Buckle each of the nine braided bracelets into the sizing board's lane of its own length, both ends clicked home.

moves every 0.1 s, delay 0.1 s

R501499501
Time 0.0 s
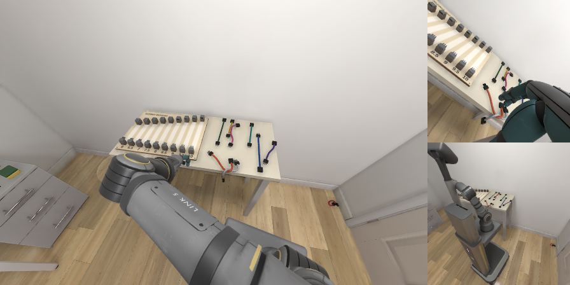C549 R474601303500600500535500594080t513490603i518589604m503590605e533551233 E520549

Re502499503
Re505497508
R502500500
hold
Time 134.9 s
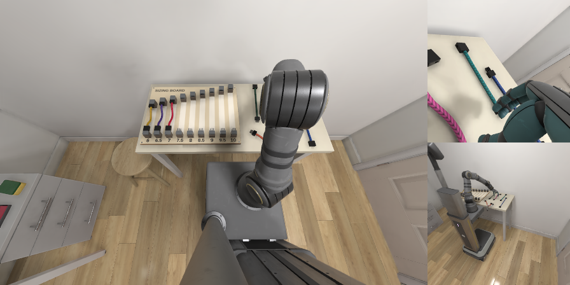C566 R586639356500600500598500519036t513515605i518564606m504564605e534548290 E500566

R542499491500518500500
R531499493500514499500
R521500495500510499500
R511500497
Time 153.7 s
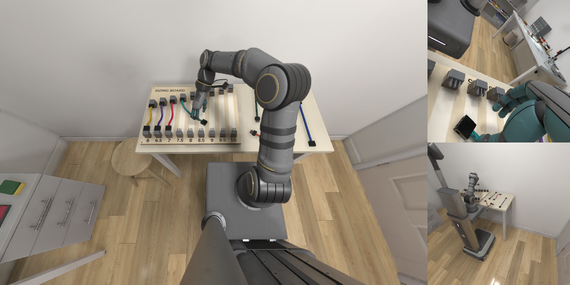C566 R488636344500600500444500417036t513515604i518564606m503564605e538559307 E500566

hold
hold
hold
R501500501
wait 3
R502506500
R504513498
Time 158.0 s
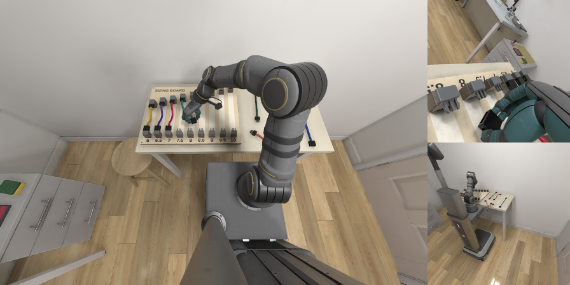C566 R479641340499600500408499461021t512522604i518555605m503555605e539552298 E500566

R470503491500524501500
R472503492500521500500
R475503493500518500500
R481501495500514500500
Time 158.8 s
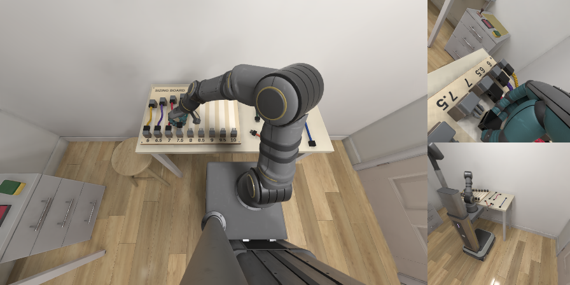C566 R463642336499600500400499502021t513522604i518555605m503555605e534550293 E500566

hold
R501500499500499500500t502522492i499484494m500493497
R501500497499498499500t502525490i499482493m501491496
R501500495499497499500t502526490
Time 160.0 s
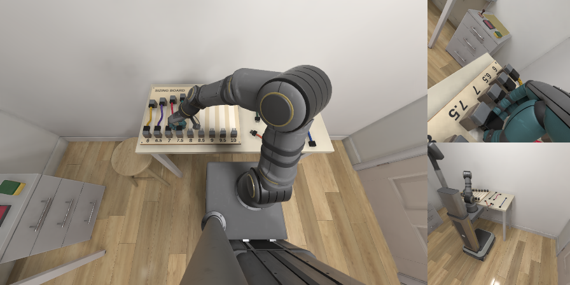C566 R463642330499600500400499502020t510523604i516555605m503556605e535548289 E500566

R504500486499503500500t508524491i501480493m501489496
hold
Rt507524491i501480493m501489496
R503500493
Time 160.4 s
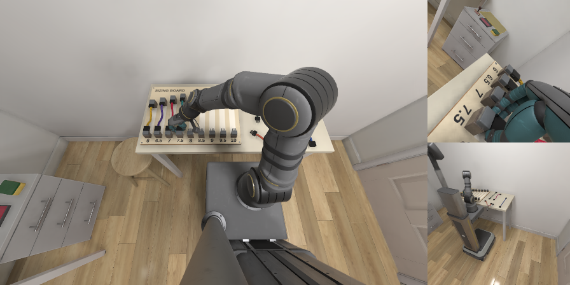C566 R464643328499600500400499507020t508524603i517556606m503558606e535547286 E500566

hold
hold
R501500496
R500500499
R499500502
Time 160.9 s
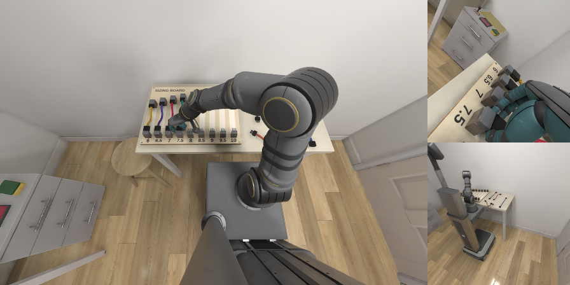C566 R464643328499600500400499507020t508525603i518556606m504558606e535547286 E500566

R499500504
R499500503
hold
hold
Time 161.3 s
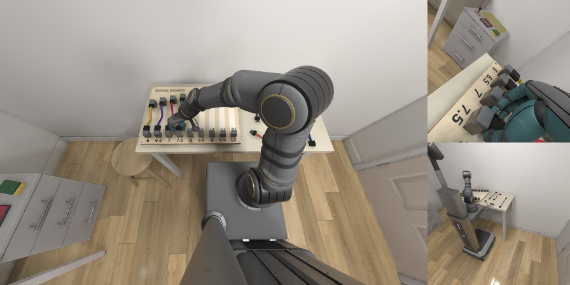C566 R463643329499600500400499506020t510523604i519555606m504557605e534548288 E500566

Rt503519494i498487496m500493498
Rt501507499i499495499m500498500
Rt500499500i500501500m500501500
Rt500499500i501501500m500501500
Rt500499500i500502500m500502500
Rt500499500i500502500m500503500
Rt500497500i500504500m500504500
hold
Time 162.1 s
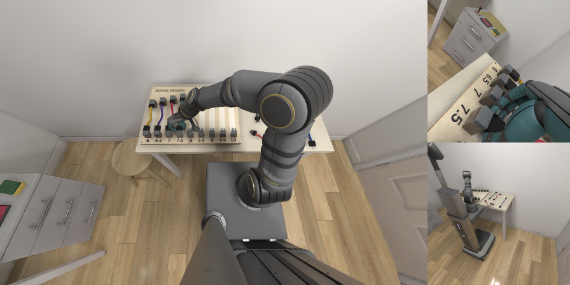C566 R463643329499600500400499506025t509520604i519557606m504559606e534548288 E500566

Rm500503500
Rm500503500
R500498501t501498500i500503500m500505500
R502493501500499500500t502497500i499504499m500508500
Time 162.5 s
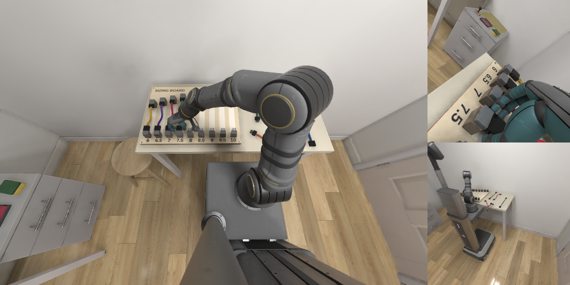C566 R463643329499600500400499506030t509517604i519561606m504559605e534548288 E500566

R506488502500496500500t503498500i499503499m499508500
R516484505500491500500m499505500
R528483508500485500500i499500500m499499500
R541485511500480500500m500497500
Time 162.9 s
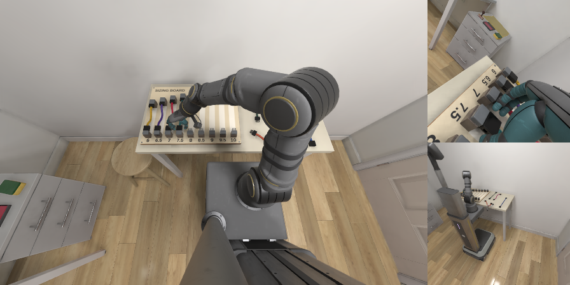C566 R466639330499600500400499500037t512515604i518564605m503567605e535547287 E500566

R552489511500478500500
R561493510500477500500
R567496508500478500500
R570498506499480499500
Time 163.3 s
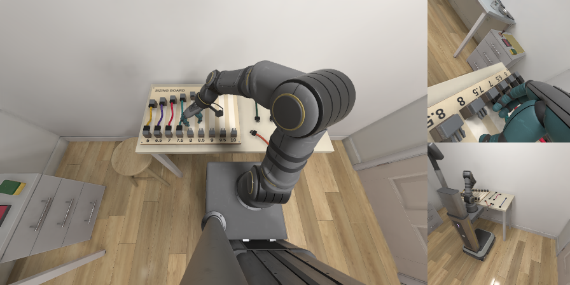C566 R483635333499600500403499475036t512515604i518564605m503564605e539546285 E500566

R571500504499482499500
R572501502499485499500
R572502501500487499500
R572503499500490499500
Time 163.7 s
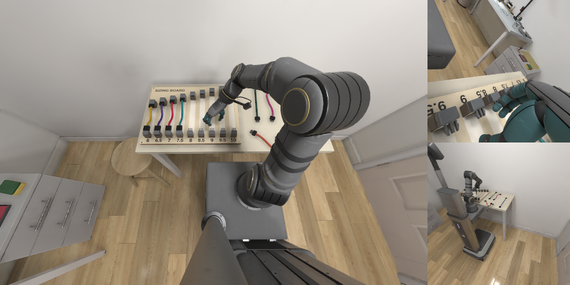C566 R507635334499600500410499456036t512515604i518564605m503564605e543546285 E500566

R572503496500492499500
R571503493
R571504490
R570504489
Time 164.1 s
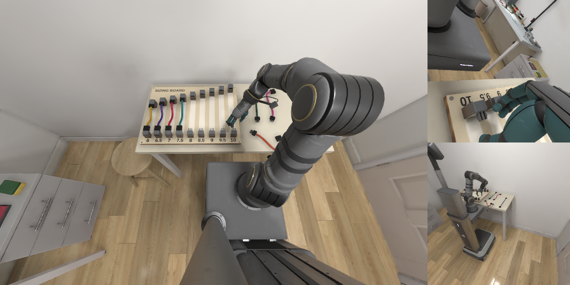C566 R531636333499600500415500448036t512515604i518564605m503564605e547546284 E500566

R571505488500501499500
R570504487500502499500
R570504486500503499500
R570504486499504499500
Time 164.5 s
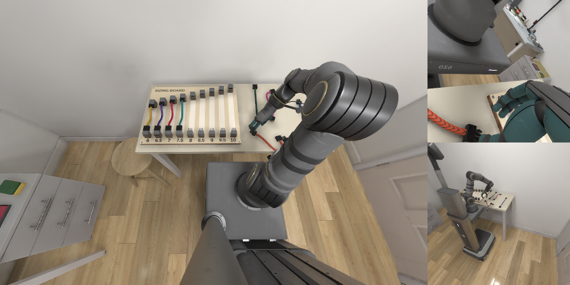C566 R555637329500600500414500449036t512515604i518564605m503564605e552547284 E500566

R569504487499504499500
R564503488
R555503489500503499500
R541502492
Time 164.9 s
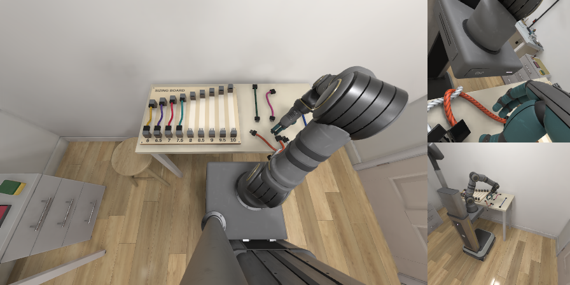C566 R577638324500600500412500453036t512515604i518564605m503564605e559549286 E500566

R527502494500502500500
R514501498
hold
hold
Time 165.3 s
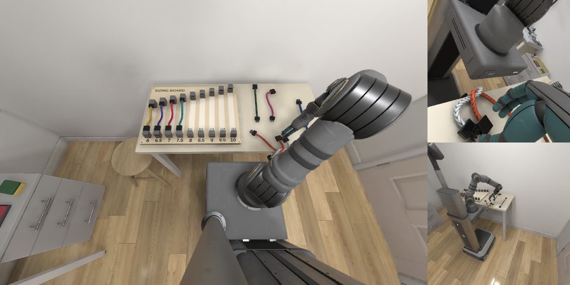C566 R586639322500600500411500455036t512515604i518564605m503564605e564551287 E500566

R500500500
hold
R501500499t500502500i500498500m500498500
R503504496t501504500i500497500m500499500
R506511492t500501500i500498500m500499500
R508522487t501504500i500497500m500499500
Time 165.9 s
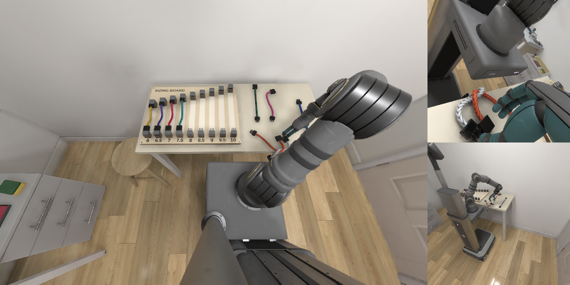C566 R587640321500600500411500454032t513517604i518562605m503563605e564551287 E500566

R510530484t500499500i500501500
R508530487i500501500
R505524493500500499500i500501500
R500514501
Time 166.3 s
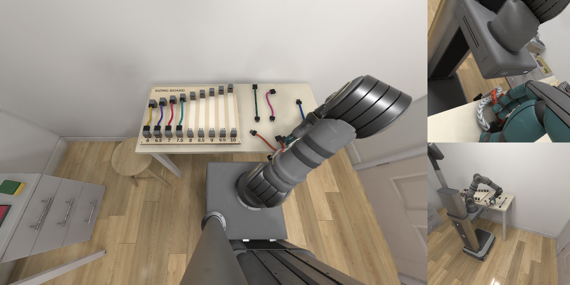C566 R590649316500600500411500455032t513517604i518562605m503562605e568553289 E500566

R496507507
R494503510
R494502511t500502500i500498500m500498500
R495501507t500504500i500495500m500496500
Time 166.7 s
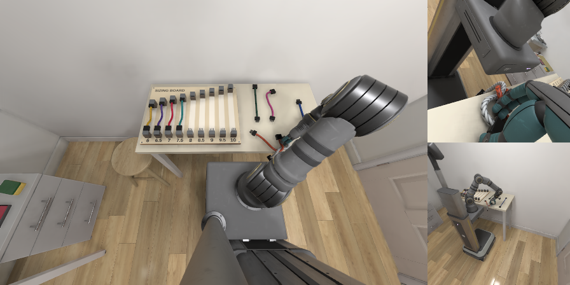C566 R589652318501600500411500455032t513517604i518562605m504562605e569555290 E500566

Rt500504500m500496500
R498500501t500504500i500495500m500496500
Rt500503500i500495500m500496500
Rt500499500i500499500m500496500
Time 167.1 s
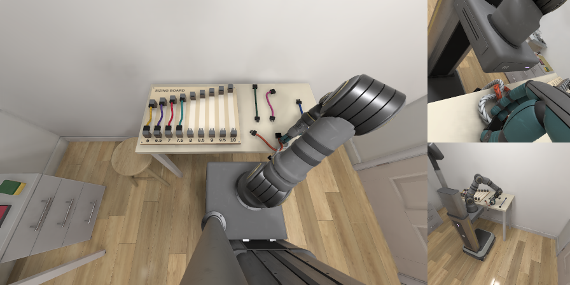C566 R588652319500600500411500454024t513520604i518557605m504558605e569555291 E500566

Ri500501500m500496500
Rm500495500
Rt501507499i500495499m500499500
Rt501511498i500492498m500499499
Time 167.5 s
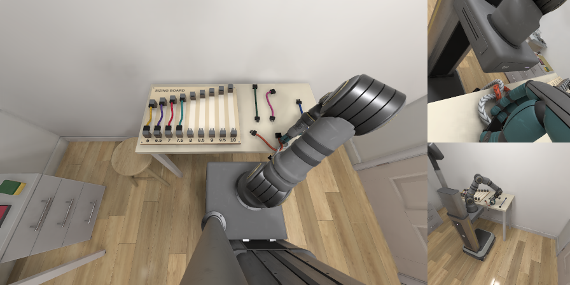C566 R588652319500600500411500455024t513519604i518557605m504555605e568555291 E500566

R501501501t500507499i500496499m500501499
R501501502500501500500t500501500i500503500m500503500
R500501503500503500500t499496500i500508501m500504500
R499501504500504501500t499495500i500508501m500504500
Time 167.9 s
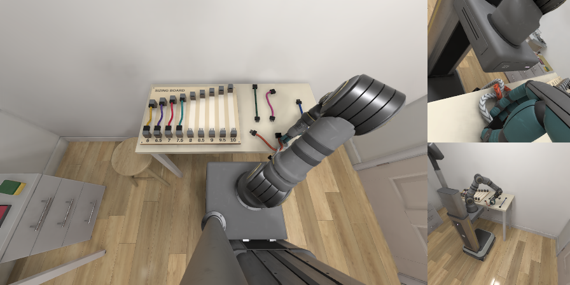C566 R588652320500600500411500455021t513522604i518554605m504558605e569555291 E500566

R499501504i500506500m500504500
R500501503500502500500i500503500
hold
R500500501t500503500i500498500m500498500
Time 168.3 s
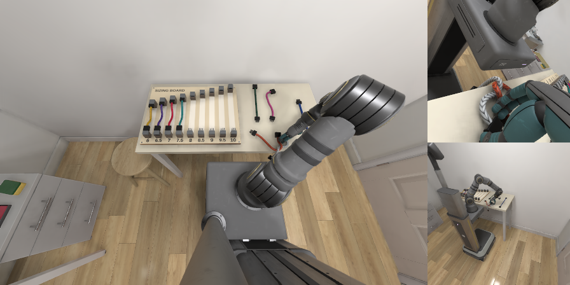C566 R588652321500600500409500458031t513518604i518561605m504562605e569555292 E500566

Rt500504500i500496500m500496500
Ri500495500m500495500
Rt500504500i500495500m500495500
Ri500495500m500495500
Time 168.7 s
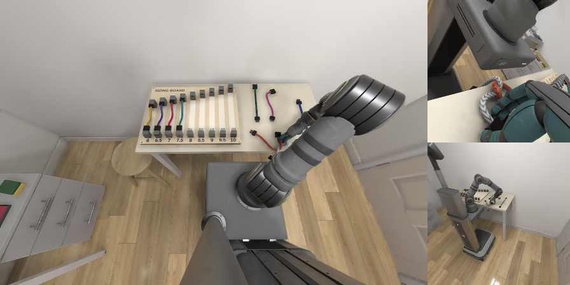C566 R588652321500600500409500458024t513521604i518557605m504559605e569555291 E500566

Rt500503500i500495500m500495500
Rt500498500i500495500m500500499
Ri500495500m500500499
Ri500495500
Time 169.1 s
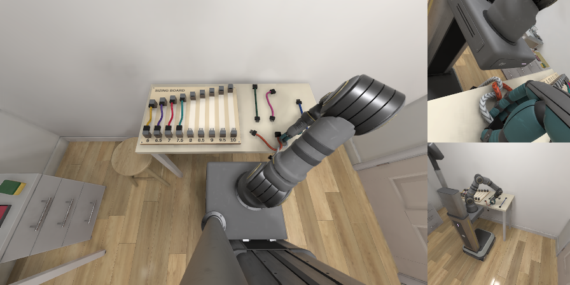C566 R588652321500600500409500458021t513521604i518552605m504557605e569555291 E500566

Ri500495500
Ri500494499
Ri500493499m500501500
hold
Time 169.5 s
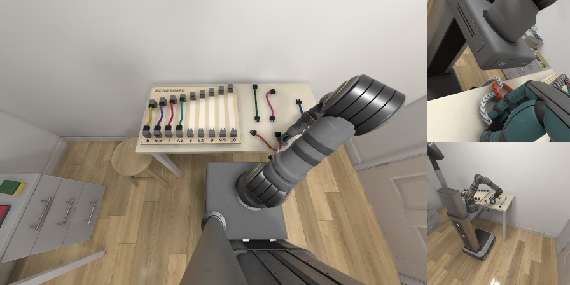C566 R588652321500600500409500458021t512519604i518548606m504557605e569555291 E500566

Ri499494499
Rt501506499i499496498m500499500
Rt501514497i499492496m500496499
Rt502521494i499488494m500494498
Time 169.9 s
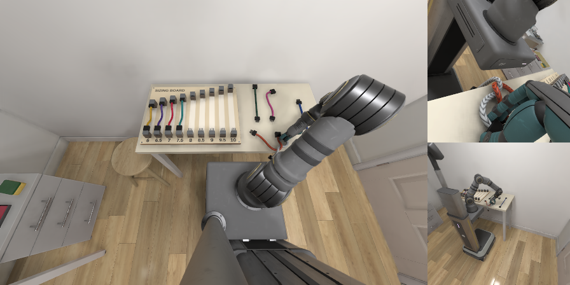C566 R588652321500600500409500459020t512518604i518546606m504558605e569555291 E500566

Rt502521494
Ri498487495m500496499
Rt502513497i498490497m500498500
Rt502515497i498489496m500497500
